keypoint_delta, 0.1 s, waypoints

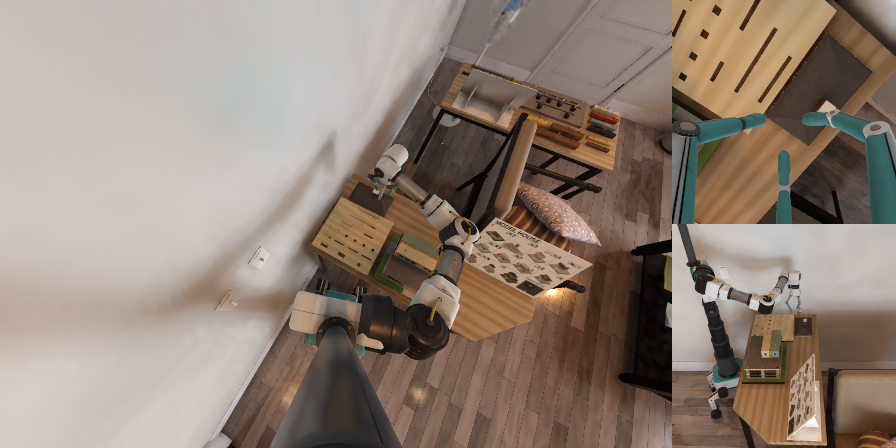R 229 1014 557, 0 100 0, 40 0 91, 50, tips 0 -31 199, 27 16 199, -27 16 200. Base. Camera 1213, 0 93 36, 100 0 0

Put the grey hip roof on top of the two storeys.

R500520531498499494502501502t500500500i501501501m500500499 B501499500
